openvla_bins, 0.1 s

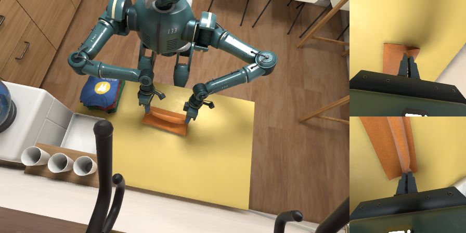R -144 -37 1028, -8 67 73, -25 70 -67, 4. L 66 22 1023, -23 64 73, -17 72 -68, 4. Base. Camera 1796, 6 -33 -94

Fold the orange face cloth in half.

129 126 136 124 127 127 6 129 126 135 124 126 128 5 128 128 128
